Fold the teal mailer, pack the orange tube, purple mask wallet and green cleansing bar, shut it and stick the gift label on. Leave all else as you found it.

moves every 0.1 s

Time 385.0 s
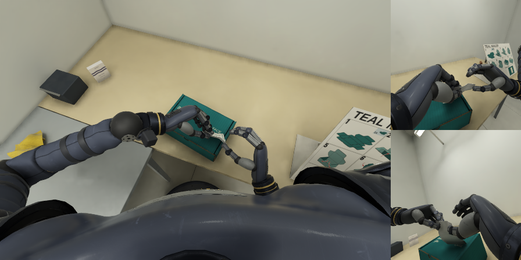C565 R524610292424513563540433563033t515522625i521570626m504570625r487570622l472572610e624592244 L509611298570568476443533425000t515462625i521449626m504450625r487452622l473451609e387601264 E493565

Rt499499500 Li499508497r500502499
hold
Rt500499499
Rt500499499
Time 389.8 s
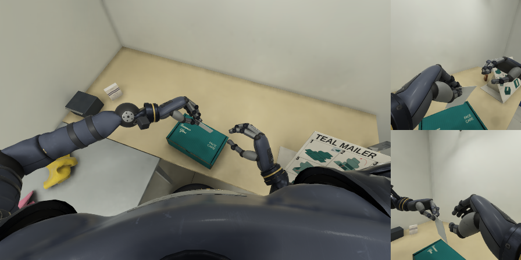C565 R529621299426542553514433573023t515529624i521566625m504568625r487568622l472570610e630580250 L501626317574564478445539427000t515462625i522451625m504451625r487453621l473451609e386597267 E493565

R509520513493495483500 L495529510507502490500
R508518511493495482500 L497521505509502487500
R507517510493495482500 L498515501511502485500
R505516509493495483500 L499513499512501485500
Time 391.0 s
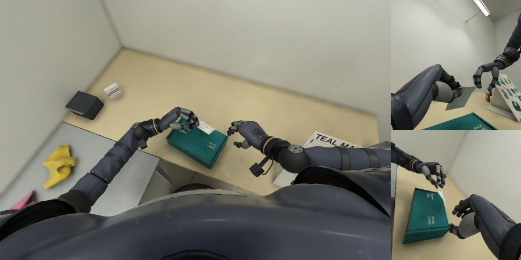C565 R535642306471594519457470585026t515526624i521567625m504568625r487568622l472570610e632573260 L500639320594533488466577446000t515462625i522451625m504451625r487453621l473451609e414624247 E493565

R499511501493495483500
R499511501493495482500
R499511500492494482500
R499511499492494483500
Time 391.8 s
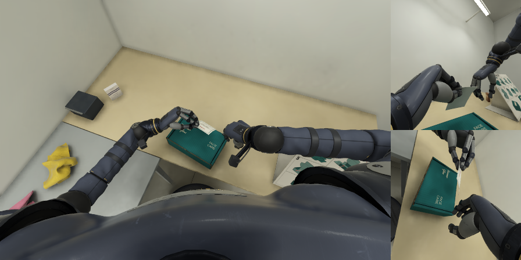C565 R536651306518598498440513579026t515526624i521567625m504568625r487568622l472570610e621586276 L500639320593533488466577446000t515463625i522452625m504451625r487452622l473451609e414624247 E493565

Li499504498r501502499
hold
hold
hold
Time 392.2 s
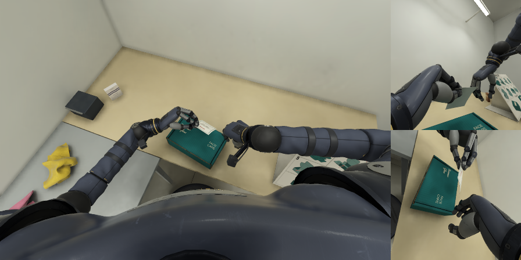C565 R536651306519598498440513579026t515526624i521567625m504568625r487568622l472570610e621586276 L499639320593533488466577446000t515463625i521453625m504451625r488452622l473451609e414624247 E493565

hold
hold
R500500499
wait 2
L500501500
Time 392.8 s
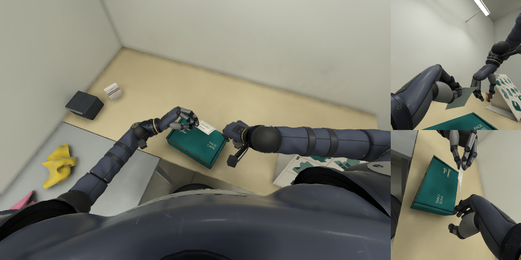C565 R536651306519598498440513579026t515526624i521567625m504568625r487568622l472570610e621586276 L500639320593533488466577446000t515463625i521453625m504451625r488452622l473451609e414624247 E493565

L501508500
L501517501
L500522501500499500500
L500522500
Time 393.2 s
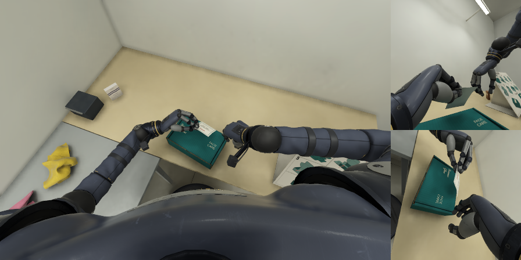C565 R536651305519598498440513579026t515526624i521567625m504568625r487568622l472570610e621586276 L500645321594533488466577445000t515463625i521453625m504451625r488452622l473451609e417625247 E493565

L499519497
L497515495e501500500
L495513493e498499498
L494512492
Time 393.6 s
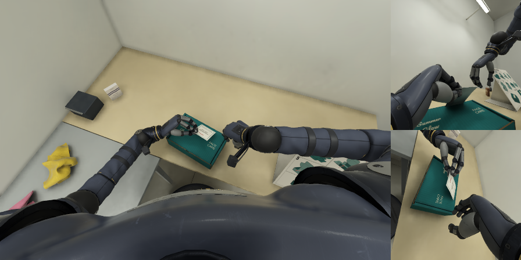C565 R536651306519598498440513579026t515526624i521567625m504568625r487568622l472570610e621586276 L499653319594533489466577445000t515463625i521453625m504451625r488452622l473451609e418626247 E493565

L495512492
L496512492
L496512493
L496513493
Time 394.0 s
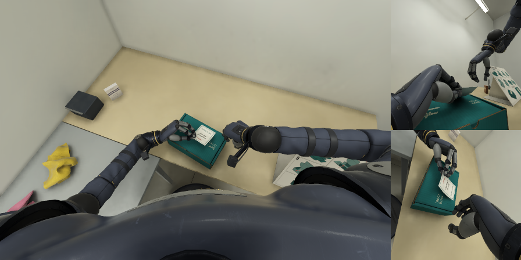C565 R536651306519598498440513579026t515526624i521567625m504568625r487568622l472570610e621586276 L497658315594533489466577445000t515463625i521453625m504451625r488452622l473451609e419626245 E493565

L497513495
L497511496
L498506498t498486495i499503499m501502499
hold
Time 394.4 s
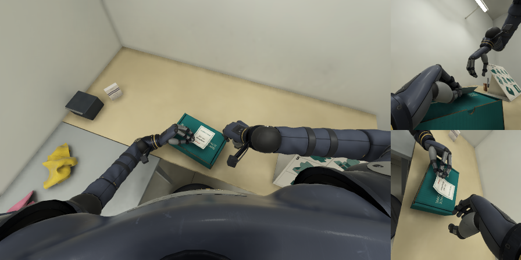C565 R536651305519598498440513579026t515526624i521567625m504568625r487568622l472570610e621586276 L495662313594533489466577445000t515463625i521452625m504451625r488452622l473451609e420627245 E493565

hold
hold
R492502505 Lt499493498i500503499m500501499r500501500
R484505511 L501499501t500501500i500501500m499500500r500499500
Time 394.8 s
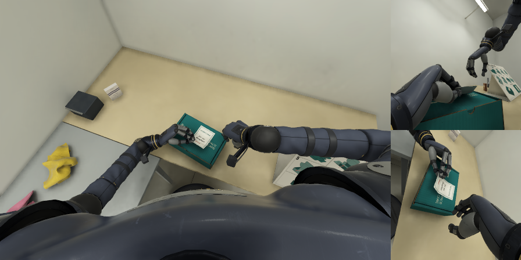C565 R535652306519598498440513579026t515526624i521567625m504568625r487568622l472570610e620588277 L495662314594533489466577445000t515462625i520450625m504451625r488453622l473451609e420627246 E493565

R476508517 L501498501t500502500i500499500m500498500r500498500l500498500
R472511522499500499500 L501497501t500503500i500496501m500497500r500496500l500497500
R469512523 L501498501t500503500i500495501m501495500r500496500l499495500
R470511522 L501498501t500507499i500487501m500490500r500492500l500488500
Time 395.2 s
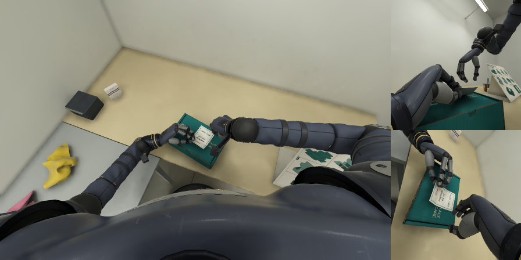C565 R523656315520598497440515579026t515526624i521567625m504568625r487568622l472570610e608597285 L496661314594533489466577445001t515465625i520451625m504448625r488449622l473448609e420627245 E493565

R475511517 L501498501t500510499i500485501m500489500r500488500l499489500
R482511512 Lt500509499r500489500
R488512507 Lt499507499i501494499l500494500
R492511504 Lt500503500i501499499
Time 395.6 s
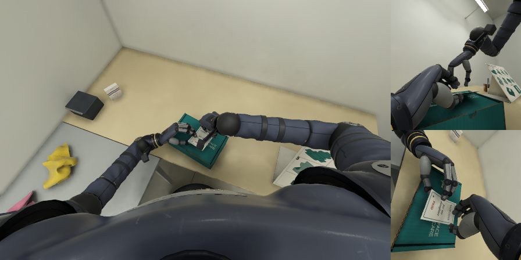C565 R515661321520598497440515579026t515526624i521567625m504568625r487568622l472570610e599602289 L496661314594533489466577445023t515475624i520437626m504437625r488437622l472437609e420627245 E493565

R495507502
Lt500499500
R500500500 Lt500498500
Lt500498500
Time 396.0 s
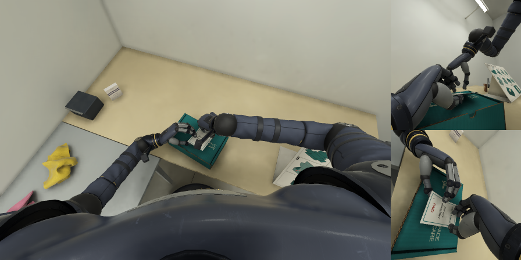C565 R513663321520598497440515579026t515526624i521567625m504568625r487568622l472570610e598603289 L496661314594533489466577445024t515476624i521437625m504437625r488437622l473434609e420627245 E493565

Lt500497500
hold
hold
R499503500 Lt500498501
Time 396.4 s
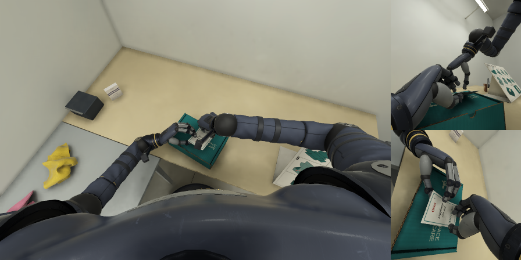C565 R514663321520598497440515579026t515526624i521567625m504568625r487568622l472570610e598603289 L496661314594533489466577445021t515473624i521437625m504437625r488437622l473434609e420627246 E493565

R499506499
R499507499500499500500
R499507499
R499507499
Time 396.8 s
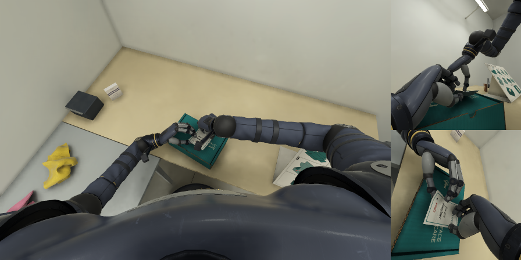C565 R513665321520598498439514578026t515526624i520566625m504568625r487568622l472570610e598604288 L496661314594533489466577445020t515472625i521437625m504437625r488437622l473434609e420627246 E493565

R500507499500500501500
R501506499
Ri501504501e500499501
hold
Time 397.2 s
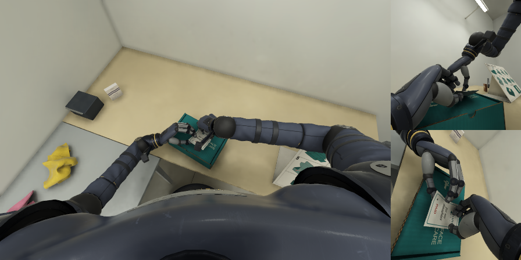C565 R513666322518598498439513578024t515526624i520564624m504568625r487568622l472570610e598604288 L496661314594533489466577445020t515472625i521437625m504437625r488437622l473434609e420627246 E493565

Ri501505501 Lt500501499
Ri501506502
hold
Ri502507502
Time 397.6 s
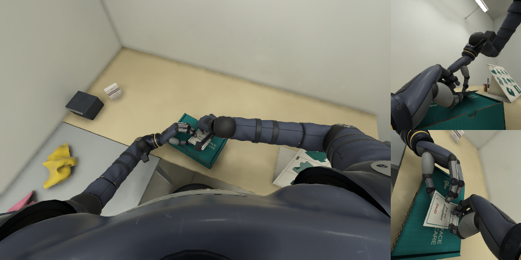C565 R513666322518598498439512578025t515526624i521564624m504568625r487568622l472570610e598604289 L496661314594533489466577445021t515473624i521437625m504437625r488437622l473434609e420627246 E493565

Ri502508502
hold
Ri501509502
L497500499
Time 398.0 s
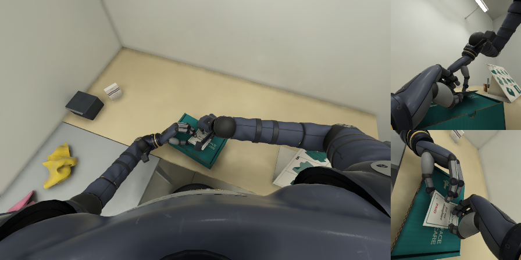C565 R513666322518598499439512578025t515526624i521565625m504568625r487568622l472570610e598604289 L496661314594533489466577445021t515473624i521437625m504437625r488437622l473434609e420627246 E493565

Ri501510502 L494500497
L492500495t500499500
Ri501510502 L491500494
L492500494t502499500
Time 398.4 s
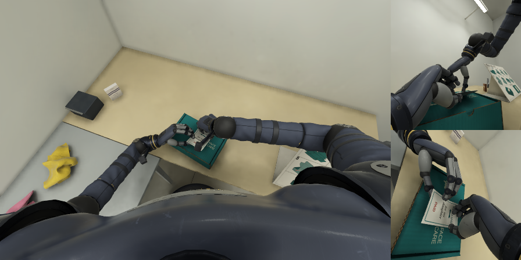C565 R512666321518598498439512578026t515526624i522567625m504568625r487568622l472570610e598604288 L494661313594533489466577446021t513473624i521437625m504437625r488437622l473434609e419627244 E493565

Ri500509502 L493500494
L494500495t501498500
Ri500508502 L495500496t500497500
hold
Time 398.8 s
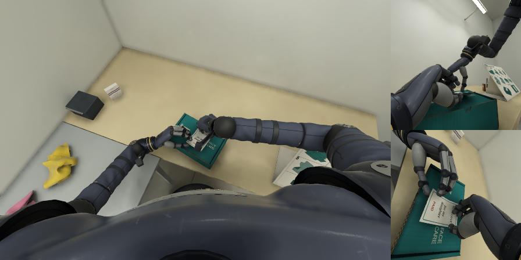C565 R512666321518598498439512578026t515526624i522568625m504568625r487568622l472570610e598604289 L491661310594533489466577446019t515471624i521437625m504437625r488437622l473434609e417626242 E493565

Ri500508502
hold
Ri500508502 L500500501
L499500501
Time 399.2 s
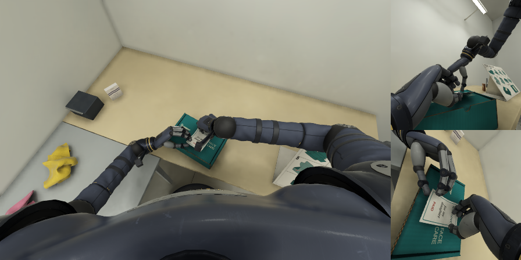C565 R512666321517598498439512578026t515526624i521567626m504568625r487568622l472570610e598604289 L491661310594533489466577446017t515469624i521437625m504437625r488437622l473434609e417626241 E493565

R503507500i499508501 L494498503
R503506500 L488496505e490496503
R503500500 L484494507
R502494498 L482492507t500505500i500495500m500495500r500495500l500495500
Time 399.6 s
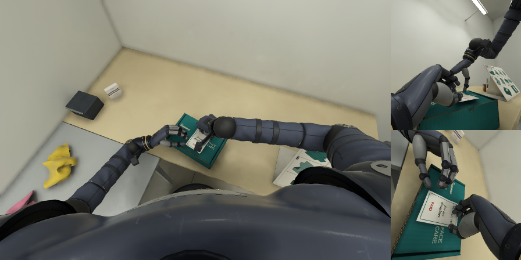C565 R513666321518598498439513578028t515526624i521570626m504568625r487568622l472570610e598604289 L486659311594533489466577446017t515469624i521437625m504437625r488437622l473434609e413625242 E493565

R496493492 L480488510t500512500i500488500m500488500r500489500l500488500
R490495483i501496499 L477484512r500489500
R488501481i501493499 L473479515r500492500
R491506486 L470477517
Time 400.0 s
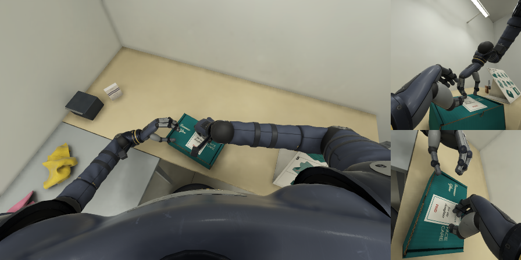C565 R510664316519598498439514578029t515526624i521573626m504568625r487568622l472570610e596606287 L478654315594533489466577445038t515480624i521426625m504426625r488426622l473424609e407622243 E493565

R495509494i500496499 L469476519
R499510498 L471477518e490493507
R501507500 L477481514
L484487510
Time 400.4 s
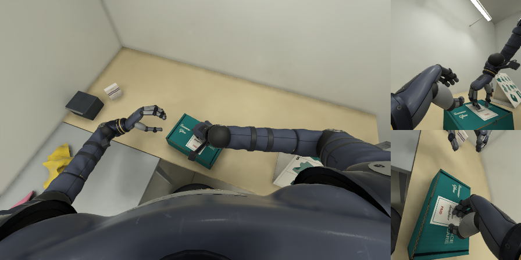C565 R508667314518598498439513578025t515526624i521566625m504568625r487568622l472570610e595608286 L465644323594533489466577445041t515481624i521425625m504425625r488424622l473423609e403619247 E493565

Ri500502501 L491494505
L497498502
Ri500502501
hold
Ri500503501
hold
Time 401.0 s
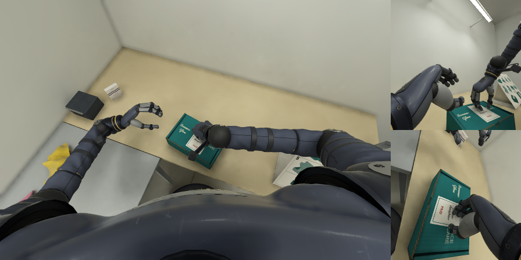C565 R508667314518598498439512578025t515526624i521566625m504568625r487568622l472570610e595608286 L462641325594533489466577445041t515481624i521425625m504425625r488424622l473423609e402618248 E493565

hold
R502503499i501504502
R502497498
R500491496
R493491488500500499500
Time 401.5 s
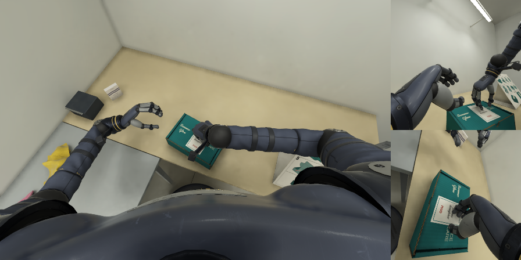C565 R508664312519598498439513578027t515526624i521570627m504568625r487568622l472570610e594608286 L462641325594533489466577445041t515481624i521425625m504425625r488424622l473423609e401618247 E493565

R487495480i500498499e488507500
R487501480
R491505487
R496510493
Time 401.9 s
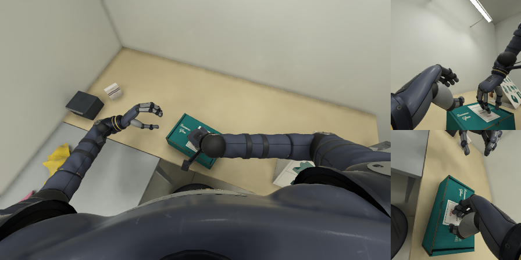C565 R503665305519598498439514578026t515526624i521568626m504568625r487568622l472570610e590611286 L462641325594533489466577445041t515481624i521425625m504425625r488424622l473423609e402618248 E493565

R500511498
R501507500
R501504499
Ri500501500
Ri500502500
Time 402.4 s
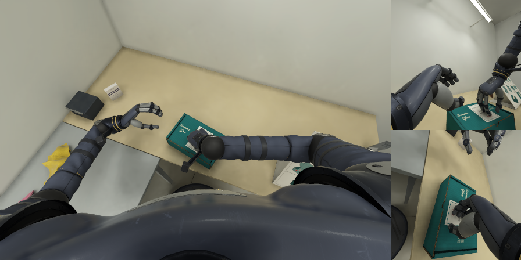C565 R503667305519598498439513578025t515526624i521566625m504568625r487568622l472570610e590612285 L462641325594533489466577445041t515481624i521425625m504425625r488424622l473423609e402618248 E493565

hold
Ri500502501
hold
Ri500502501
Ri500503501
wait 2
R503498499498500500500
R505493497497501502500i501504501
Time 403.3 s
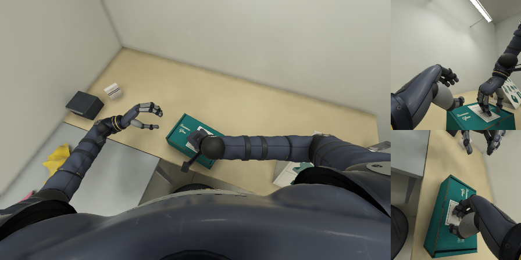C565 R503667305519598498439513578026t515526624i521567625m504568625r487568622l472570610e590611285 L462641325594533489466577445041t515481624i521425625m504425625r488424622l473423609e402618248 E493565

R507494494496501505500i500501500
R509500491494502508500i500499500
R507506493495501506500
R503509497i500498500
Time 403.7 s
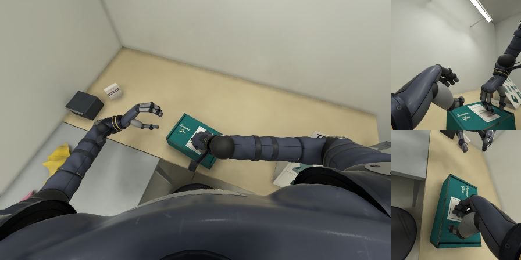C565 R506666302510599490439514578027t515526624i521568626m504568625r487568622l472570610e597609282 L462641325594533489466577445041t515481624i521425625m504425625r488424622l473423609e401618248 E493565

R500507500
hold
hold
hold
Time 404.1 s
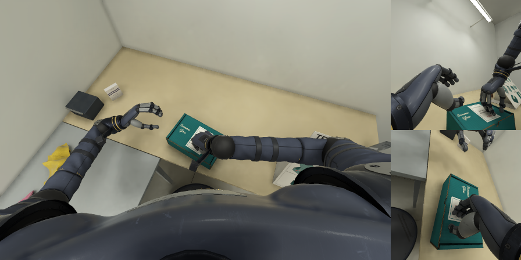C565 R506667302509599491439513578025t515526624i521565625m504568625r487568622l472570610e597609281 L462641325594533489466577445041t515481624i521425625m504425625r488424622l473423609e402618248 E493565

Ri501503500
hold
R501504499
R501503499i500503501
R500497500
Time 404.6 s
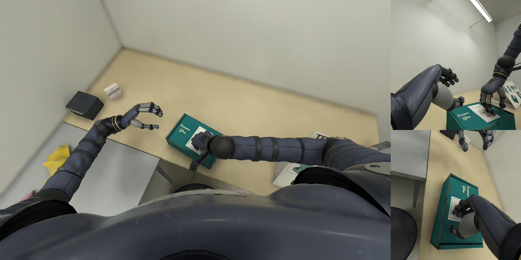C565 R505667302509599491439513578025t515526624i521566625m504567625r487568622l472570610e597609281 L462641325594533489466577445041t515481624i521425625m504425625r488424622l473423609e402618248 E493565

R497492501m501500501
R487492508m500500501
R479496513i500499500
R477500514e478505514
